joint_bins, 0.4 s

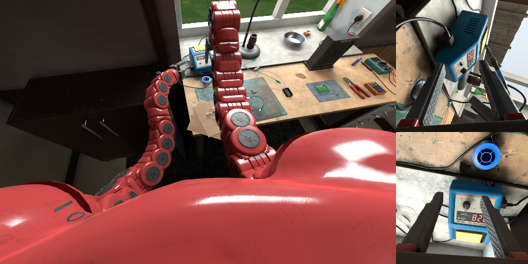R joints -6 29 6 11 -1 -36 -10, 796 -214 122, 35 -7 -93, -5 100 -9, 55. L joints 24 12 -30 17 -4 -19 -116, 800 -71 90, 77 -55 -33, 42 5 91, 50. Torso joints 502. Camera 146 -12 586, 44 -8 -89, -18 -98 0

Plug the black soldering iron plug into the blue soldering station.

128 129 128 128 127 127 128 175 128 128 128 128 128 128 128 160 128
